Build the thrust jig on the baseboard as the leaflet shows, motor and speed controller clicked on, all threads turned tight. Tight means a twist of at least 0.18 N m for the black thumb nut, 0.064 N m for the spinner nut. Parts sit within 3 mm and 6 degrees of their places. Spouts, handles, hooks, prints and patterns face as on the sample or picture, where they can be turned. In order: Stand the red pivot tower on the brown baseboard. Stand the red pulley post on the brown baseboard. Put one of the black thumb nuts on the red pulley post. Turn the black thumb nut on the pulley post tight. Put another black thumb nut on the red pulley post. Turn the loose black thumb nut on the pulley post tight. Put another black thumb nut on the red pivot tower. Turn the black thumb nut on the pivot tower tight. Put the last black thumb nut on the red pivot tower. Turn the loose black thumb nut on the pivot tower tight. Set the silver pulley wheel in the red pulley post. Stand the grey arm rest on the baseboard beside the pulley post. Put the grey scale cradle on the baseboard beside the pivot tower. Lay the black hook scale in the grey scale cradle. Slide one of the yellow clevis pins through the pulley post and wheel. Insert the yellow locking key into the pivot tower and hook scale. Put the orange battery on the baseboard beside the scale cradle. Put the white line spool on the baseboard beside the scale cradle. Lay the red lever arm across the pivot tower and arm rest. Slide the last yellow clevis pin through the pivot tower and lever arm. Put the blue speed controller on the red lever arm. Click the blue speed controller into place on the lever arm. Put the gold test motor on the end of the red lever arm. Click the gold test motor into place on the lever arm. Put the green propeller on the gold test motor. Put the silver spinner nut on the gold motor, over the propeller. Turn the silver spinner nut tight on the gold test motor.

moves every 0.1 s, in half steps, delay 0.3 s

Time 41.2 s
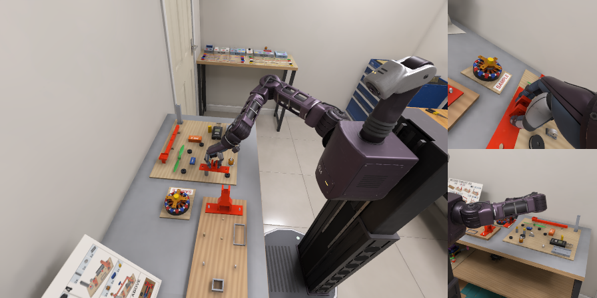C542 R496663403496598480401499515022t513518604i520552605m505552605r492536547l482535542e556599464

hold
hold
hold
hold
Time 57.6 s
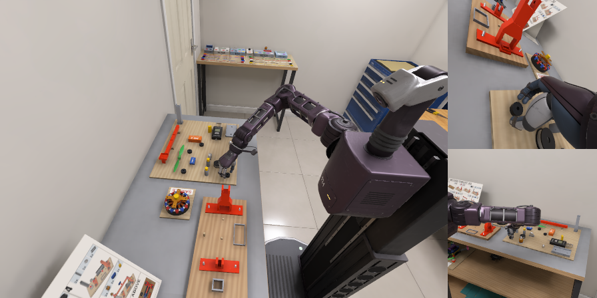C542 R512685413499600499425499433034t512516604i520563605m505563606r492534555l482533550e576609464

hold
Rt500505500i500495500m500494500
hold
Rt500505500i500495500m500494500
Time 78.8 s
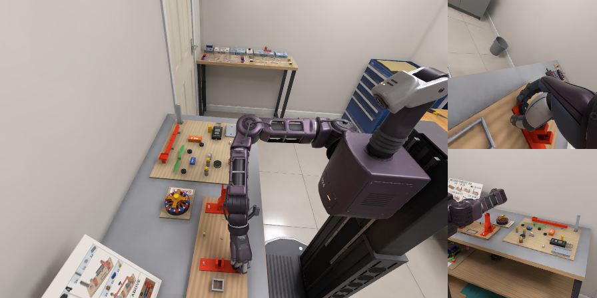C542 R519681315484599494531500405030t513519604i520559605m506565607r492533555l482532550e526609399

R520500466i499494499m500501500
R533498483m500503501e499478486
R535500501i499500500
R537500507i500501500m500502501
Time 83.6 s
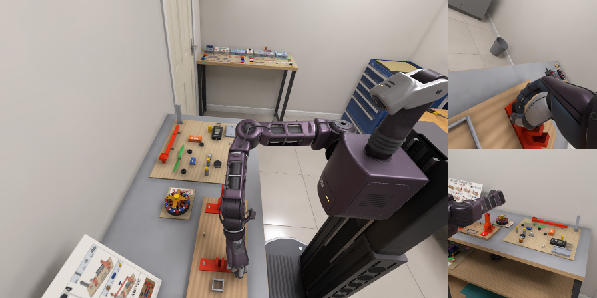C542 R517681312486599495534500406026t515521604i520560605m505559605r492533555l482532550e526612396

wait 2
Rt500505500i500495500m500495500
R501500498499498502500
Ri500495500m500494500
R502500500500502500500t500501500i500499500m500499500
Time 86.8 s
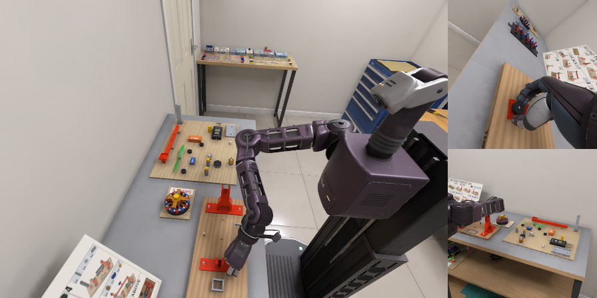C542 R517681312488599506450499413029t510519604i520560605m505560605r492535548l482535543e528623396

Rr500500502
hold
Rr500500501l500500501
Rl500500501
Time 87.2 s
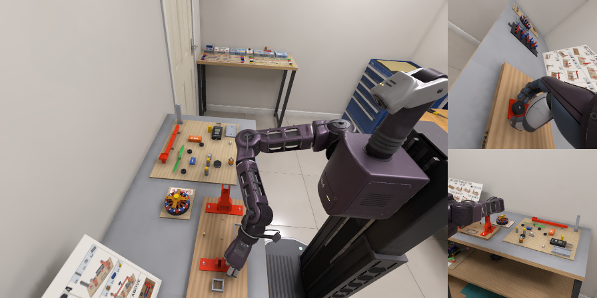C542 R517681312488599506450499413035t512516604i520563605m505563605r492534554l482533548e528623396

Rt501503500i499499500m500499500
Rt501507499i499497500m500496499r500500499l500500499
Rt500502500i500499500m500499500r499500500l500500501
Rt500505499i500497500m500497499r500500499l500501500
R502500500500492502500t500498500i500499500m501500500r500500501l500500501
R502500500500478502500e496480507
R502500500500468500500t500497501
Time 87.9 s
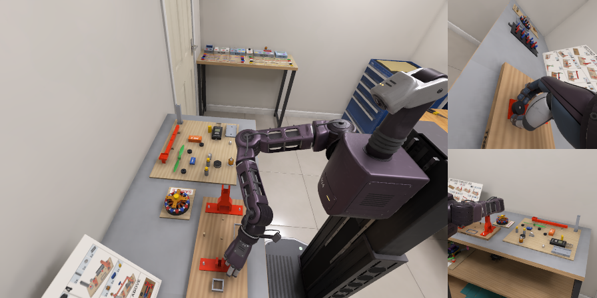C542 R517681312488599506450499413028t513520604i520561605m505560605r492534555l482533549e528623396

R500498500500464500500
R502498500500462500500
R502500500502462500500
R502500500502462500500
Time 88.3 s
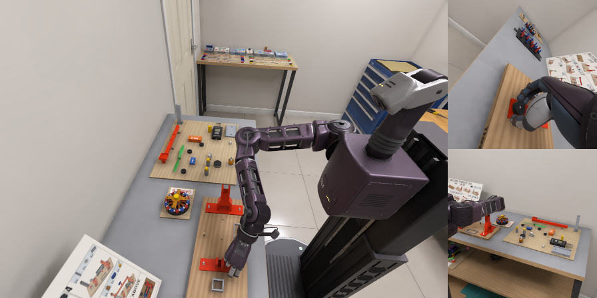C542 R517681312487599505461499408029t513518604i520560605m506560605r492534555l482533550e527620397

R502500500500464500500
R502500500500464500500
R502498500500464500500
R500498500500464500500
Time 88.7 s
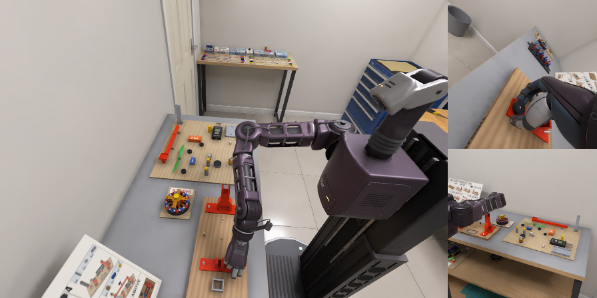C542 R517681312486599502486500401030t513518605i520560605m506560605r492534555l482533550e527614397

R500500500500462500500
R502500500500462500500
R502500500500462500500e502530500
R502500500500470500500
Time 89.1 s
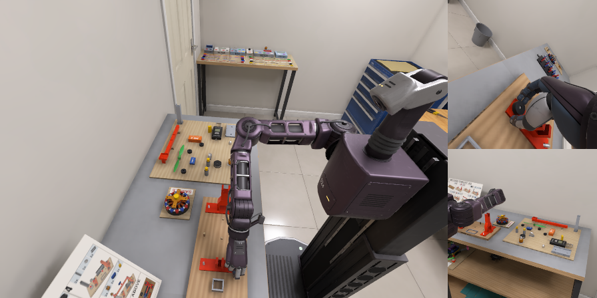C542 R517681312486599498510500400030t513518605i520560605m506560605r492534555l482533550e526609396

R502500500500484500500
R504500499500494500500
hold
hold
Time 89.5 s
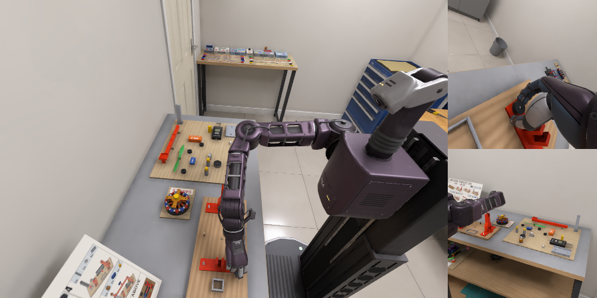C542 R517681312487599495533500406030t513518605i520560605m506560605r492534555l482533550e527614396

hold
Rt500506500i500490500m500490500
hold
R502498500t500506500i500495500m500495500
R500498500500504502500t500502499m499499499
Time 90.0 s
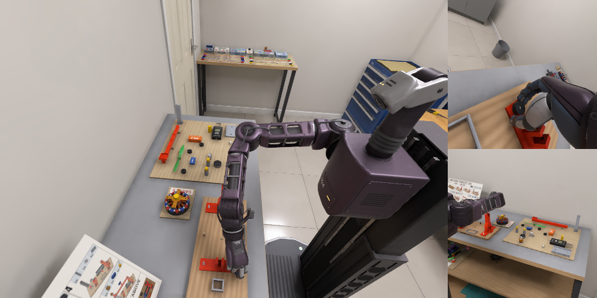C542 R517681312487599494536499407030t513518605i520560605m506560605r492534555l482533550e527615396

R500498500500516500500t501512497i499495498m499495498r500500499l500500499
R500500500500532500500t502520493i498489496m499490495r500500497l501500498e497472497
R502500500500542500500t502525491i498486495m499487494e498472500
R502498500500544500500l501500498
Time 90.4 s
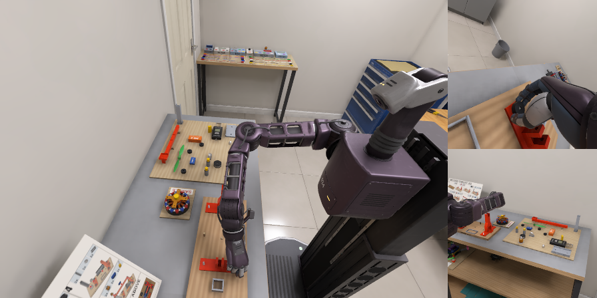C542 R518681312487599495535500406022t513521605i520555606m506556606r492534555l482533550e527614396

R502498500500544500500r500500498l501500498
R500498498500544500500t505523492m500487495r500500498
R500498498500544500500t507523492r500500498l500500498
R498498499500544500500
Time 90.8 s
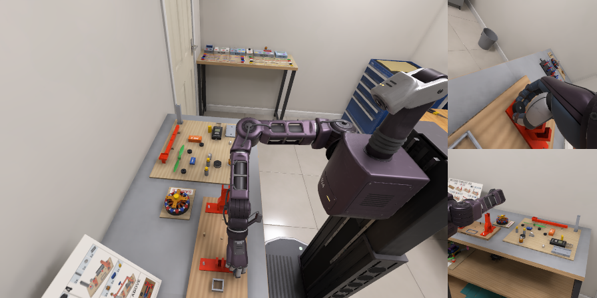C542 R518681312486599498511500401018t511524604i521554605m504555605r492534553l483533548e526610396

R498498499500546500500t510523491r500500498l500500498
R498498499500546502500
R498498500500546502500
R498498500500542500500t512523491r500501498l500501499
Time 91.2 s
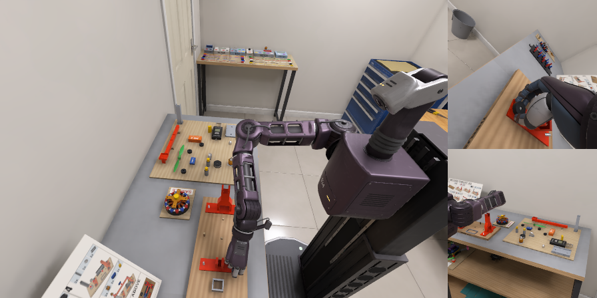C542 R518681312486599502483500401017t507524604i521552605m505555605r492534551l483533546e527613397

R498498500500530500500
hold
Rt513524491m499486494r499501499l500501499
hold
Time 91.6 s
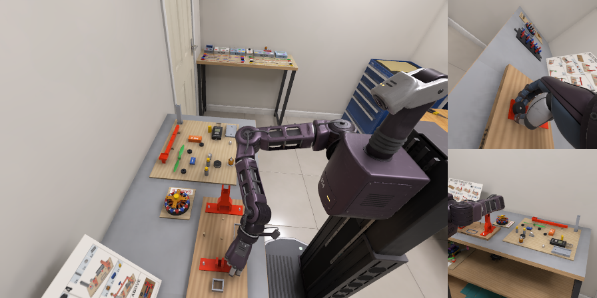C542 R518681312487599506455499411017t507524604i521552605m505555605r492534549l482533544e527620396

Rt514524491i496488496
Rt508512497i498494498m500493497
Rt499500500i501500500m501500500r501500500
Rt499498500i501502500m500502500
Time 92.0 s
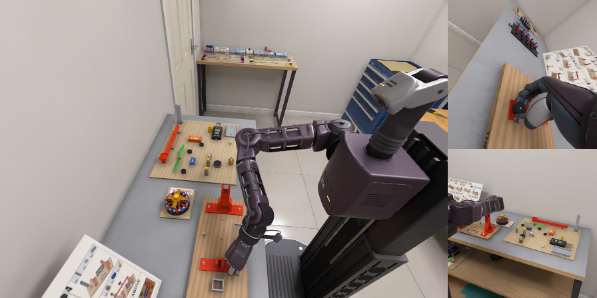C542 R518681312488599506450499413017t508524604i521552605m505555605r491535547l482534543e528621395

Rt500496500i500504500m500504500
Rt502492500i500508500m500508500r500500501l500499502
Rt504493500i499508500m500505500r500498503l500499503
Rt504496500i498506500r499499505
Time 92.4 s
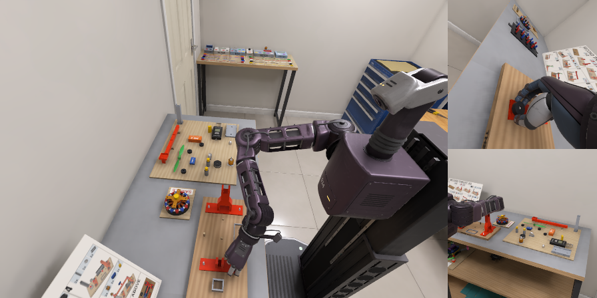C542 R518681312487599506450499414021t507522604i522555605m505557606r492535547l482534543e527621395

Ri498502500l500499504
Rt502501500r500500502
Rr500500502l500500503
hold
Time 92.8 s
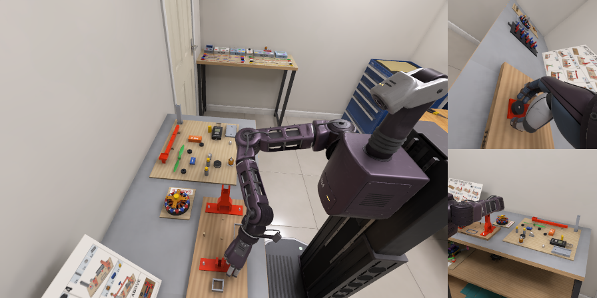C542 R517681312487599507449499414035t511515604i521563605m505563606r492534551l482533546e527621395

Rr500500502
Rr500500502
R500496500l501500501
R500480500
R499460504
R487442522500502498500e495450522
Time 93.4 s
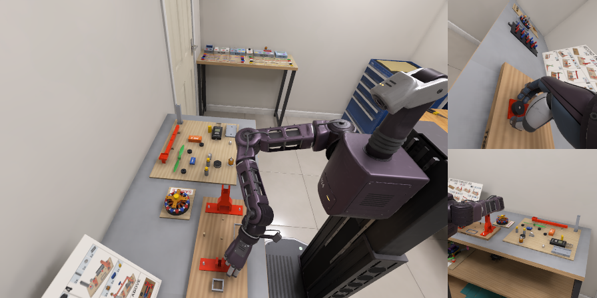C542 R517681312488599507450499414034t512516604i520563605m505563606r492534555l482533549e527621395

R470436545500504498500
R455442567499506496500
R446456582499508496500
R440466589499510494500
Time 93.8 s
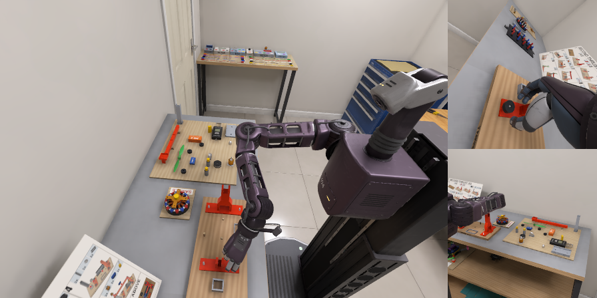C542 R516673315488599507449500414034t512516604i520563605m505563606r492534555l482533550e527616397

R437474592499512496500
R435482595499514496500
R437486594497514497500
R439492594497514497500
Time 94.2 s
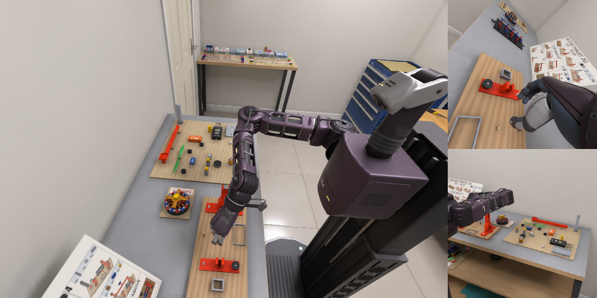C542 R505664331492599506444500417034t512516604i520563605m505563606r492534555l482533550e529607412

R439496594497514497500
R439500596498514499500
R441504595498516499500
R442510597498518499500
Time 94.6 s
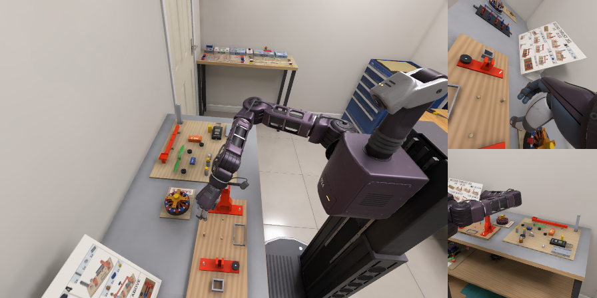C542 R492662350495600505436500423034t512516604i520563605m505563606r492534555l482533550e534605426

R444512599498518499500e520502532
R447516600498518499500e519502528
R450518597498518500500e518506524
R453522599498518499500
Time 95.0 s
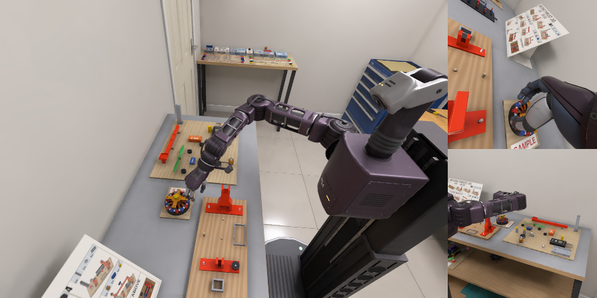C542 R480663369497600503428500430034t512516604i520563605m505563606r492534555l482533550e539607435

R455524598498518499500
R457530601498520499500
R461532600498520500500
R465534599500520500500
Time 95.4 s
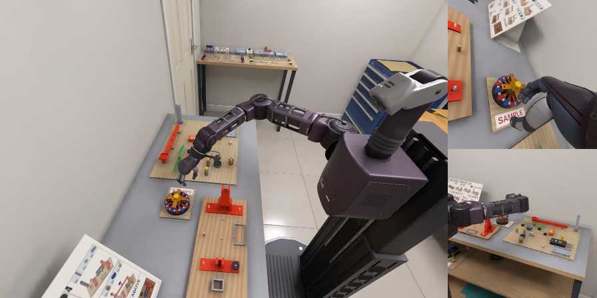C542 R470667389498600501421499439034t512516604i520563605m505563606r492534555l482533550e543609439

R470536592500518498500
R480538569500514498500
R490536542
R496522517502504501500
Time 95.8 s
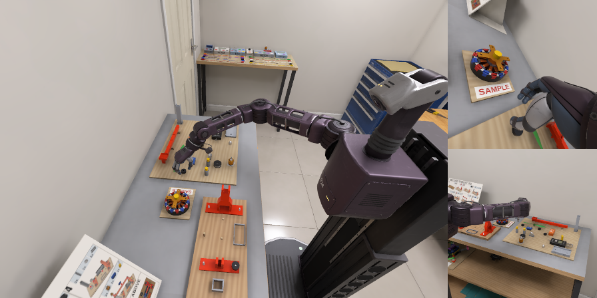C542 R462674409499600500413499450034t512516604i520563605m505563606r492534555l482533550e544615441

hold
hold
R501498498500500500500
R501498498
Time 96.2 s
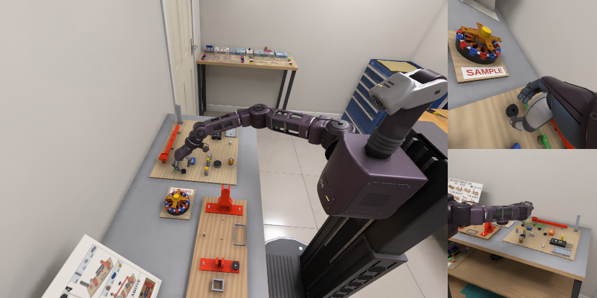C542 R460680418500600500411500455034t512516604i520563605m505563606r492534555l482533550e544620439

hold
hold
hold
hold
R503496497
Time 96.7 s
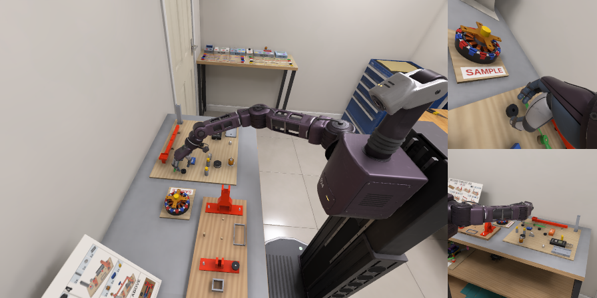C542 R460680417500600500411500455034t512516604i520563605m505563606r492534555l482533550e544620439

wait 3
R501510496
R501524496
R501530496
R501526498
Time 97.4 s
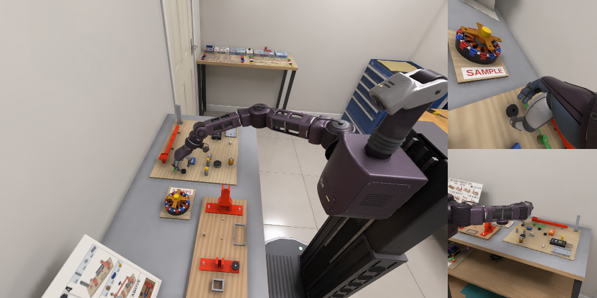C542 R460680417500600500411500455034t512516604i520563605m505563606r492534555l482533550e544620439

R501516498
hold
hold
hold
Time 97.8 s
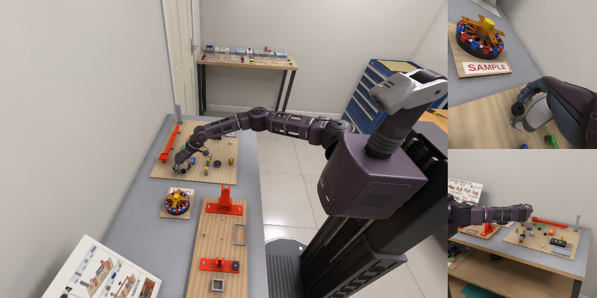C542 R460685417500600500411500455034t512516604i520563605m505563606r492534555l482533550e543623438

Rt500504500i500496500m500494499
hold
Rt500504500i500496500m500495500
Rt500503500i500496500m500496500
Rt500503500i500496500m500496500
Rt500503500i500496500m500495500
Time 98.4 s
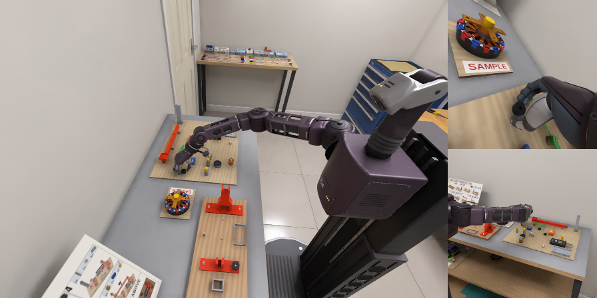C542 R460686417500600500411500455028t512519604i520560605m505559605r492534555l482533550e543623437

Rt500499500i500496500m500501500
Ri500495500m500501500
Rt500501500i499500500m500498499
Rt501508499i499499499m500496499r500500499l500500499
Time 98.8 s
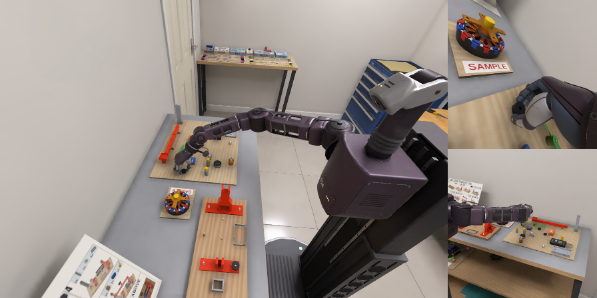C542 R460686417500600500411500455022t512521604i520555605m505555605r492534555l482533550e543623437

Rt501510498m500495499r500500497l500500498
Rt501507498m500497499
Rt500507498i500497499m500496498l500500498
Rt500508498i500496499m500495498r500500498l500500498
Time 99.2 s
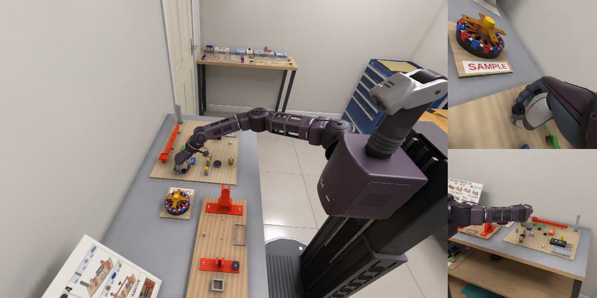C542 R460686417500600500411500455022t512520604i520554605m505555605r492534555l482533550e543623437

Rr500500498
Rr500500498l501500498
Rr500500498
R501496498t500509498i499496499m500494498r500500498l500501498
